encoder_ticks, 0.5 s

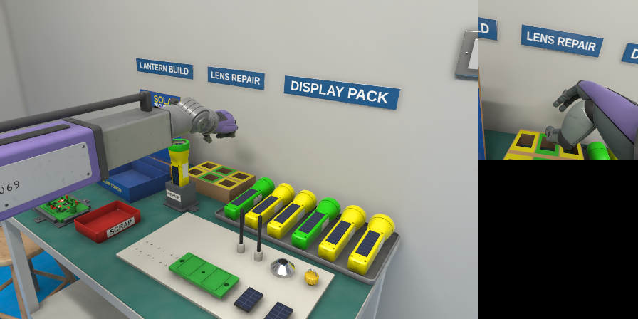R joints -7 91 143 25 -28 7, 847 175 181, 38 50 -78, 92 -15 35, 39, tips 15 20 122, 24 75 123, 6 75 123, -9 31 78, -18 32 70. Torso joints 578. Base. Camera 165 -515 490, 70 61 -37, 67 -75 2
1967,3085,143,2337,1729,2129,39,15,20,122,24,75,123,6,75,123,-9,31,78,-18,32,70,578,0,0,2048

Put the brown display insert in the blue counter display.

1953,3113,203,2191,1496,2139,39,15,21,122,24,75,123,6,75,123,-9,31,78,-18,32,71,578,0,0,2048
